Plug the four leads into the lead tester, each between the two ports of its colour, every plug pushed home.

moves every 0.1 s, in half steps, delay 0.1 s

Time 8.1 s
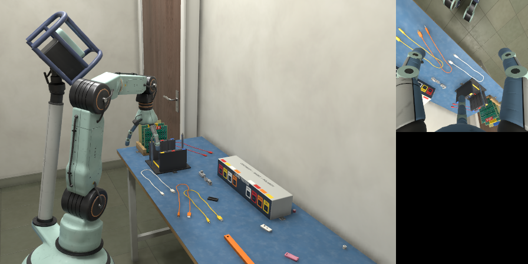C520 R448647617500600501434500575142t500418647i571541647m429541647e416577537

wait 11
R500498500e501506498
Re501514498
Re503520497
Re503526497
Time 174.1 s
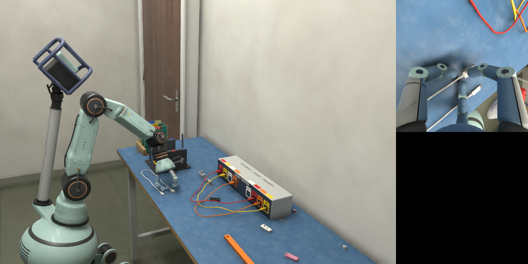C520 R473717642533586461460476412022t500482632i517510633m484511632e388613637

Rt500504501
Rt500504500i495497499m504496500
Rt500504500i495497500m504496500
Rt500504500i495498500m504497500
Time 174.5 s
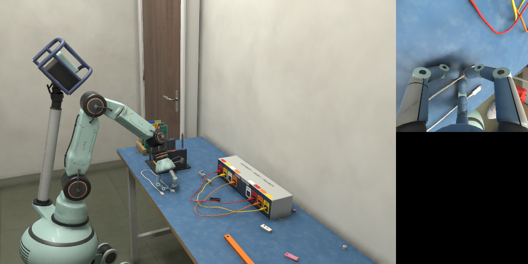C520 R473717642533586461460476411011t500486632i511506633m489508633e388613637

Rt500504501i495498500m504497500
Rt500504501i499500500m500499500
Rt500504500
Rt500503498i496498498m504498497
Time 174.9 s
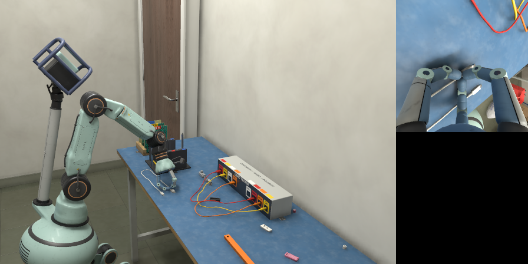C520 R473717642533586461461475412004t500491633i509505633m491505633e389613638

Rt500503497i494497497m506496496
Rt500504497i494496496
Ri494496496m507495495
Rt500505497i495497497m507495495
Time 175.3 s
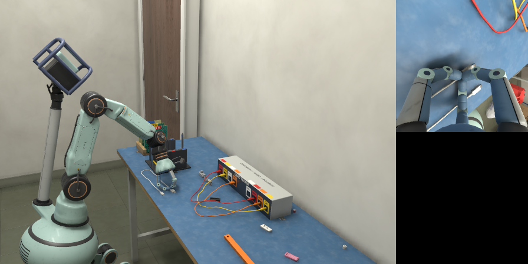C520 R473717642533586461461474412001t500491632i506504631m492506632e389613638

R501508498t500505496i495497496m508494494
Rt500506496i494496496m509494494
hold
Rt500507495i493495495m510493492
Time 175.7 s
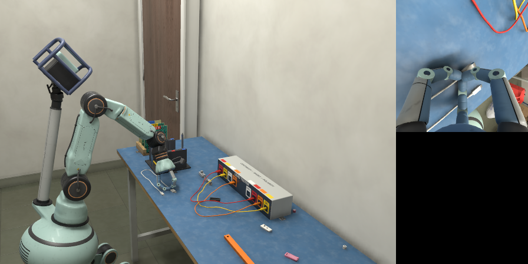C520 R473717642533586461461475412001t500492632i506504630m492506633e389613638

Ri492495495
Rt500508495i491495494m511492491
R501504498t500508494i490494493m512492490
R501500498
R501492498t500510493i489493492m513491489
R501480498i488493491m514491488
R500470500t500511492i488493490m515490487
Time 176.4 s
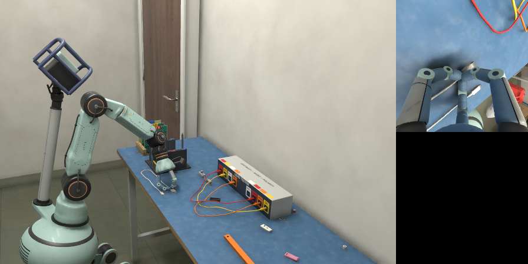C520 R473716642533586460461474412000t500492633i505503631m492506633e388612637

R500456500t500512491i487492489m516490486
R500446500
R500448500
R500456500
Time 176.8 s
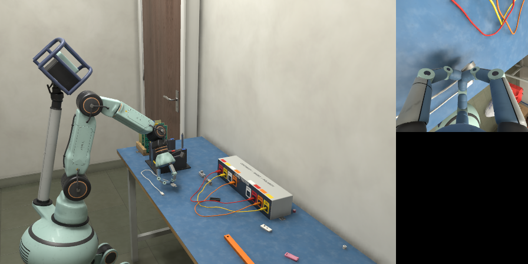C520 R473706642533586460461474412000t500492633i505503631m492506633e383611635

R500476500
hold
hold
R500500500
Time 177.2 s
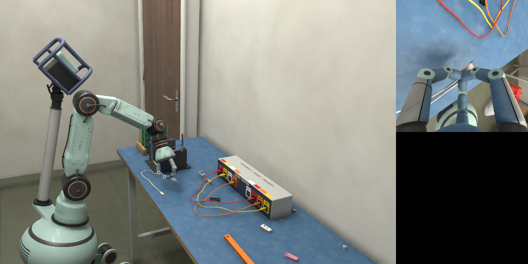C520 R473701642533586460461474412000t500492633i505503631m492506633e381611634

R502494501
R506472502500494500500
R516448503500486500500
R543436505499472498500
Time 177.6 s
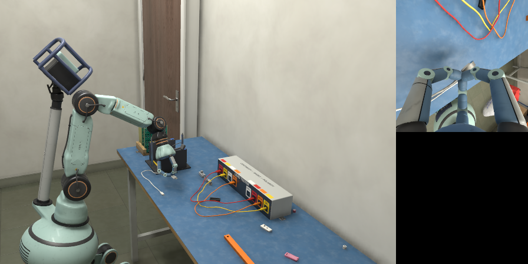C520 R475695642535586462465474410000t500492633i505503631m492506633e379610633

R569440506497456495500
R588458508497446495500
R592480507499442496500t500513490i486492487m517489484
R590494506500442494500t500514489i484491486m519488482
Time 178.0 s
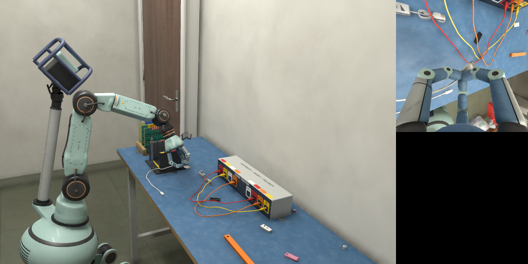C520 R493686645549584477500473404000t500492633i505503631m492506633e382611635

R582500506500446494500t500516487i482490483m520487479
R575506506500450494500i481489482m521487478
R569510506502456494500
R565514505502458494500
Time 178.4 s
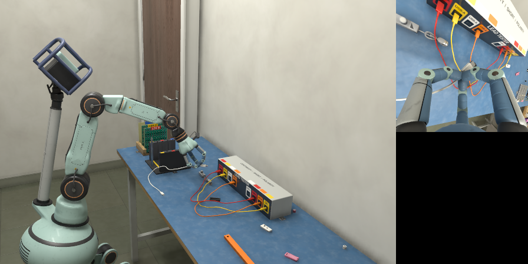C520 R510686647557582497535473410000t500492633i505503631m493506633e391613636

R561520504502458494500
R561530506502460494500
R558542509501460496500
R553560512501462496500
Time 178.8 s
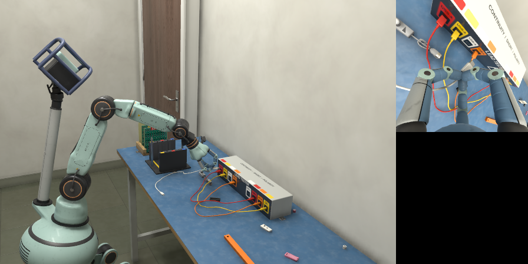C520 R523693649558580515559472425000t500492633i505503631m493506633e404618636

R545572511503466497500
R534566510503478497500
R524552509501490498500
R510528507t500515488i483490484m519487481
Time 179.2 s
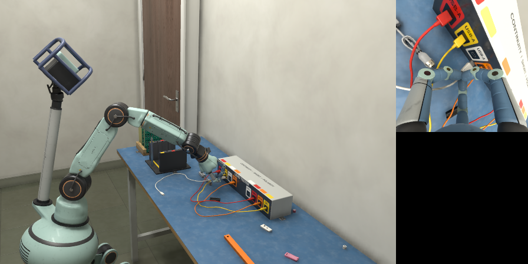C520 R531707652555579526571472435000t500492633i505503631m493506633e416624635

Rt500512491i486492489m516489486
hold
Ri486492488m516489485
hold
hold
